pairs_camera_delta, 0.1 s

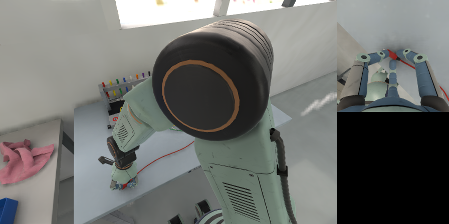R -177 292 562, -17 78 60, 70 -33 63, 20, tips 0 -18 146, 16 9 147, -16 9 147. Base. Camera 631, 0 -69 -73

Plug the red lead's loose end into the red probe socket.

position x=-4 y=+7 z=+0 rotation rx=-0.5 ry=-0.2 rz=+0.1 grip=+1 thumb thumb_x=+0 thumb_y=-1 thumb_z=+1 index index_x=+0 index_y=+0 index_z=+0 middle middle_x=+0 middle_y=+0 middle_z=+0
